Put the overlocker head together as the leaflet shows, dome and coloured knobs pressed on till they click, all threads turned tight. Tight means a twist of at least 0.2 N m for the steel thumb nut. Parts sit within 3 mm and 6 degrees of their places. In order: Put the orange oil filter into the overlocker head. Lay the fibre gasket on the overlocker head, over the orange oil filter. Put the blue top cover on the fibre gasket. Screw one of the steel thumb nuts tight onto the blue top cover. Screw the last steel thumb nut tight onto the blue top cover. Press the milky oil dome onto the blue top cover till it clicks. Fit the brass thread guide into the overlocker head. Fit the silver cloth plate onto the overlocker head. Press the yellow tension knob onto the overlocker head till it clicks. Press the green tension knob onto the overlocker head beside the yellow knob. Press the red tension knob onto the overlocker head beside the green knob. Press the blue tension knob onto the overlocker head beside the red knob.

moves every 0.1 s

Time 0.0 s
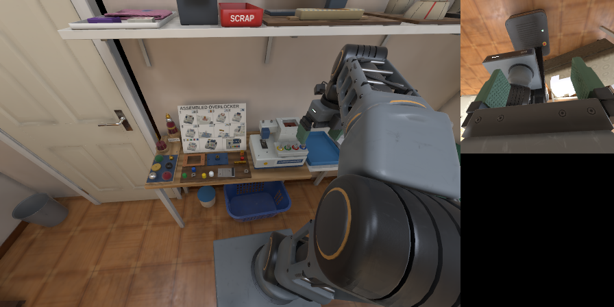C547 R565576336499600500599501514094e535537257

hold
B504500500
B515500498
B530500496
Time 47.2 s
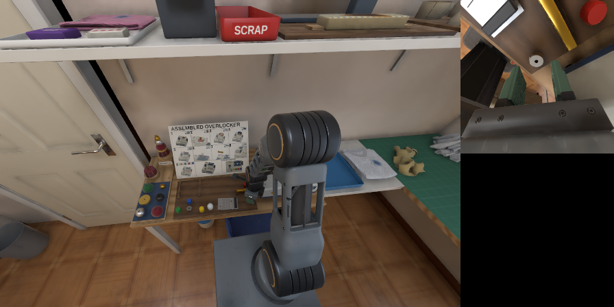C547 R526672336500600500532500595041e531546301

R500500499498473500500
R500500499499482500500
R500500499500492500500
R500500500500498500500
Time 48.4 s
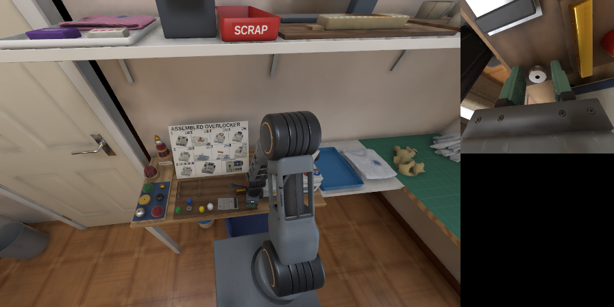C547 R526683336500600500511500599041e530552310

R500508500
hold
hold
R500500500500500500460
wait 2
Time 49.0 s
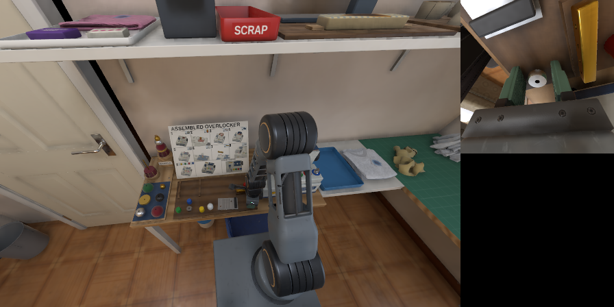C547 R526684336500600500511500599041e530553312

hold
hold
hold
hold
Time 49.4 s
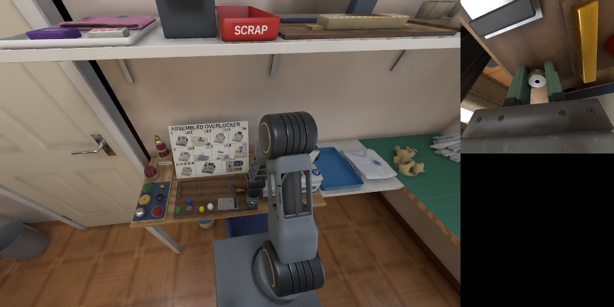C547 R526684336500600500511500599024e530553312

hold
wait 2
R500489500
R500477500
R501463500500503500500
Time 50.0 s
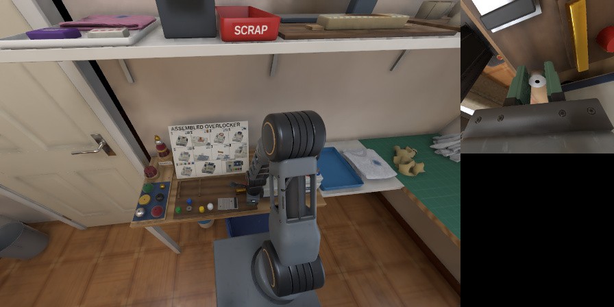C547 R526678336500600500511500599024e531550308

R501453501500506500500
R504446504500512500500
R507443507500517500500
R511442511500521500500
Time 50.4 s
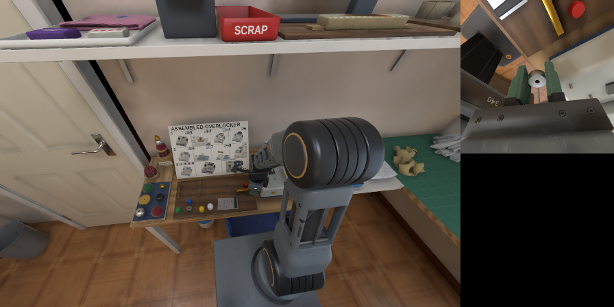C547 R528654338499600500531500595024e534540287

R515445515500523500500
R521448522500526499500
R526452527499528499500
R530458531499529500500
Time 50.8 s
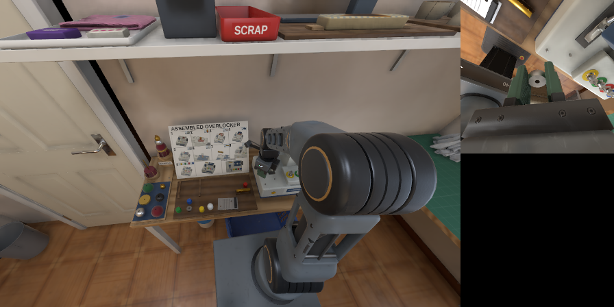C547 R537633348500600500564500577024e537537276

R534463535500529500500
R537470537500528499500
R539475540500528499500
R540481541501526500500
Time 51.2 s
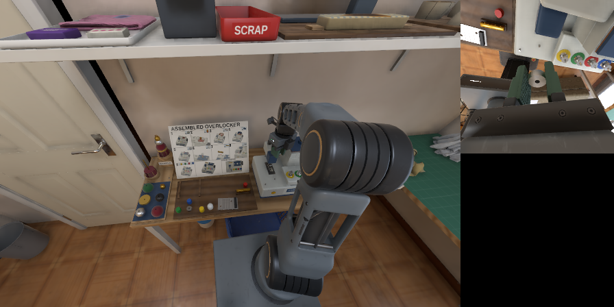C547 R553620364500600500590500544024e540539284

R540486541501524500500
R539491540500521499500
R536495538500518499500
R529501531501513499500
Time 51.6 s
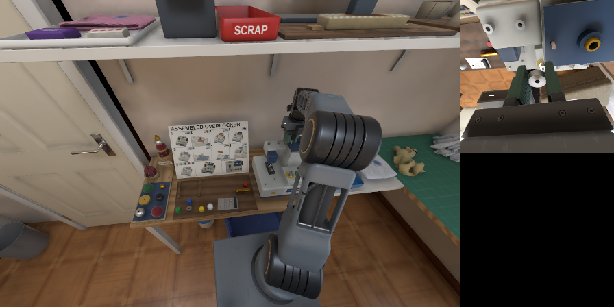C547 R569617380500600500599500516024e547545299

R522506523501508500500
R513511513501504500500
R505513505
R500509501
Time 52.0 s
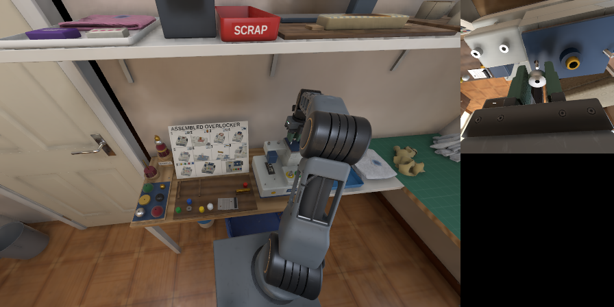C547 R574621385500600500599500510024e550550306

R499503500500500500500
hold
hold
R500501500
R500502500
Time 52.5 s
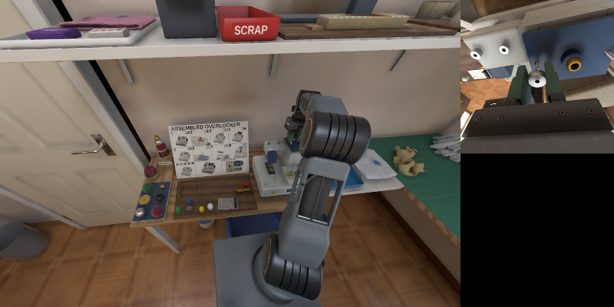C547 R574622385500600500599500510024e550550306

R500504500
R500505500
R500505500
R500505500
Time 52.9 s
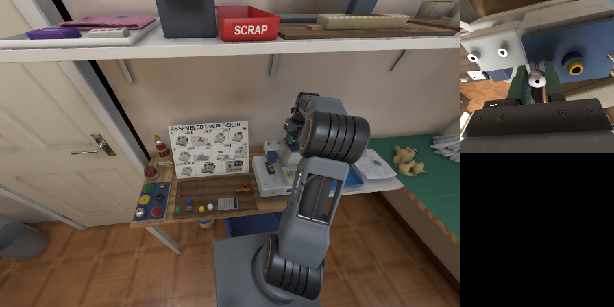C547 R574624385500600500599500510024e550550307

R500505500
R500504500
R500504500
R500505500
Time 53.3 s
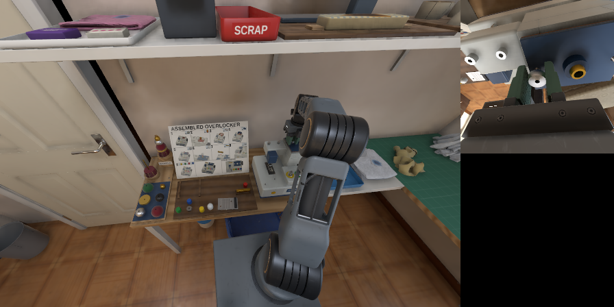C547 R574626385500600500599500510024e551551307

R500505500
R500504500
R500504500
R500506500
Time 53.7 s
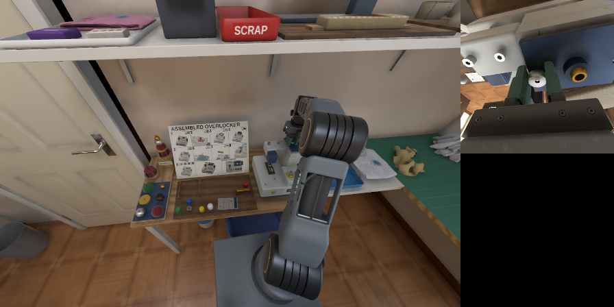C547 R574627385500600500599500510024e551551308

R500500500
hold
hold
hold
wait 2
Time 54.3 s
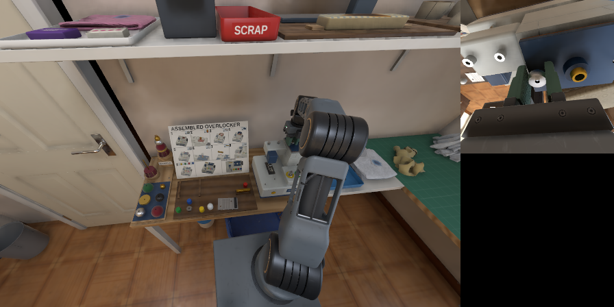C547 R574627385500600500599500510024e551551308

R500500500500508500500
R500501500500519500500
R499501500500534500500
R499501500500546500500
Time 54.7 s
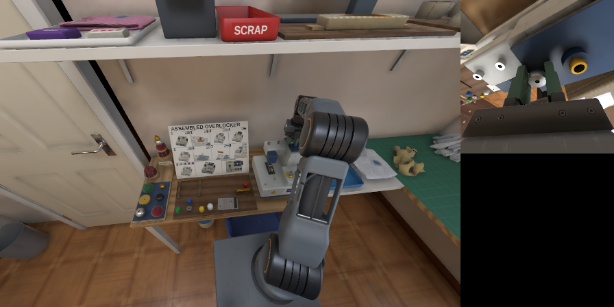C547 R574627385500600500596500474024e551551308

R499501500500552500500
R499501500500553500500
R499501500500554500500
R499501500500554500500
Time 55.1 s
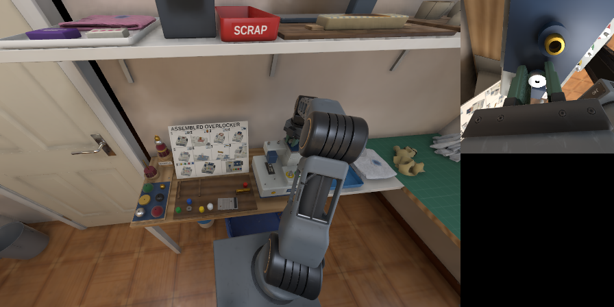C547 R574627385500600500549500413024e551551308

R499500500500554500500
R498500500500554500500
R498500501500554500500
R498500501500554500500
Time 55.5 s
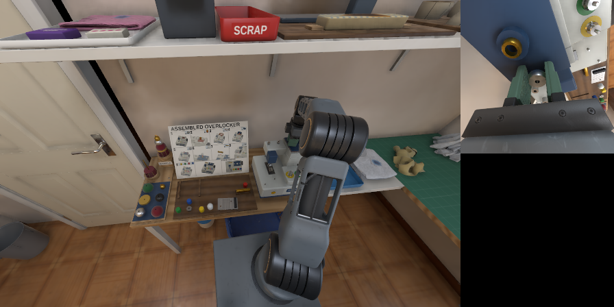C547 R574627385499600500472500404024e551551308

R498500501501553500500
R498500501501553500500
R498500502500554500500
R499500502501554500500
